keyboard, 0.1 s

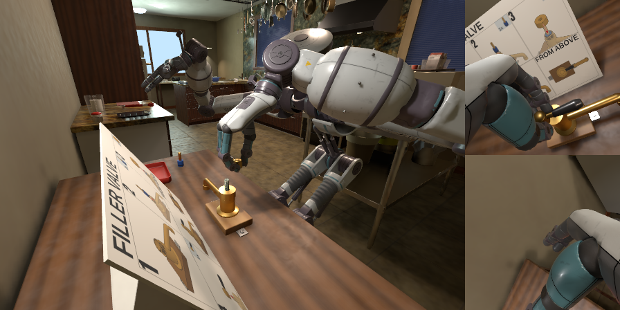R -327 42 941, -24 36 -90, -80 44 40, 119, tips 21 -14 152, 30 130 154, 6 130 155. L 12 219 479, 1 100 0, 79 -1 61, 11, tips 22 -41 153, 34 -72 154, 9 -74 155. Camera 375, 0 39 92, 100 1 0

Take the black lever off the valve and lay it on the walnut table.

L> d14 f10 w9 x11
